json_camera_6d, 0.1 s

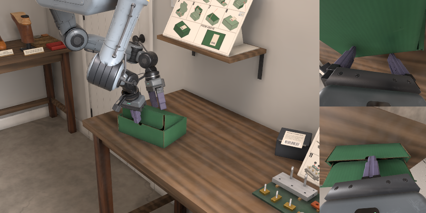R -93 52 1695, 15 75 65, -88 -19 43, 0. L -4 -2 1807, 22 96 15, -34 -6 94, 94. Base. Camera 850, 0 -91 -42
{"right": {"position": [-0.093, 0.052, 1.695], "rotation": [-0.445, 0.637, -0.629, -0.882, -0.192, 0.430], "gripper": 0.000}, "left": {"position": [-0.004, -0.002, 1.807], "rotation": [-0.913, 0.259, -0.316, -0.342, -0.064, 0.937], "gripper": 0.094}, "base": [0.000, 0.000, 0.000]}

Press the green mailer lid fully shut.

{"right": {"position": [-0.096, 0.052, 1.694], "rotation": [-0.463, 0.527, -0.713, -0.882, -0.193, 0.430], "gripper": 0.000}, "left": {"position": [-0.004, 0.002, 1.806], "rotation": [-0.913, 0.240, -0.331, -0.362, -0.098, 0.927], "gripper": 0.093}, "base": [0.000, 0.000, 0.000]}
